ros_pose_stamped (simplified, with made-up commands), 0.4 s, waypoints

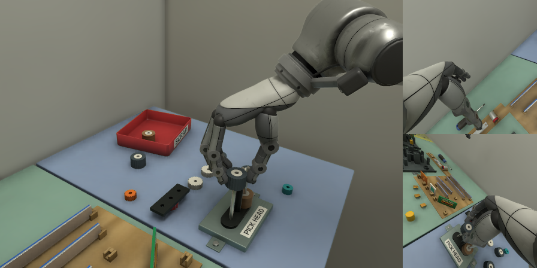R 505 -242 956, -6 9 -99, 80 60 0, 24, tips 15 30 134, 25 70 136, 6 70 135, -11 64 131. L 649 183 1101, 0 0 -100, -100 0 0, 104, tips 9 10 133, 25 -112 135, 6 -113 135, -11 -113 131. Base. Camera 302 77 1220, 58 -67 -48, -74 -67 5
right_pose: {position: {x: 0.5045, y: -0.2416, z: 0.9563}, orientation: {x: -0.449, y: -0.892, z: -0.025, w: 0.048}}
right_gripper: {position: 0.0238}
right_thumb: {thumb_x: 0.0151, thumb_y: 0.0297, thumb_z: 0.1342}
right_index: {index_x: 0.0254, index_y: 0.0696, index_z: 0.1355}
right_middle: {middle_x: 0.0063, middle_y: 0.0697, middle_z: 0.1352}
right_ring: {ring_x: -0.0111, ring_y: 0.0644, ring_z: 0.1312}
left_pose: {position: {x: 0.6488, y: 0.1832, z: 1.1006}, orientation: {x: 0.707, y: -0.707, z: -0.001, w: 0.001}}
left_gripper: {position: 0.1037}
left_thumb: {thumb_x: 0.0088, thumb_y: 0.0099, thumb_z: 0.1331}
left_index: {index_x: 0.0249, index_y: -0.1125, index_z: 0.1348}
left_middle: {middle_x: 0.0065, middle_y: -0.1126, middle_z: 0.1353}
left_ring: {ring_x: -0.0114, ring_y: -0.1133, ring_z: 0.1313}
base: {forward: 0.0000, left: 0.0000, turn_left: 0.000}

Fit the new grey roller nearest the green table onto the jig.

right_pose: {position: {x: 0.5047, y: -0.2418, z: 0.9243}, orientation: {x: -0.449, y: -0.892, z: -0.025, w: 0.048}}
right_gripper: {position: 0.0087}
right_thumb: {thumb_x: 0.0151, thumb_y: 0.0407, thumb_z: 0.1311}
right_index: {index_x: 0.0239, index_y: 0.0612, index_z: 0.1337}
right_middle: {middle_x: 0.0062, middle_y: 0.0671, middle_z: 0.1341}
left_pose: {position: {x: 0.6489, y: 0.1832, z: 1.1006}, orientation: {x: 0.707, y: -0.707, z: -0.001, w: 0.001}}
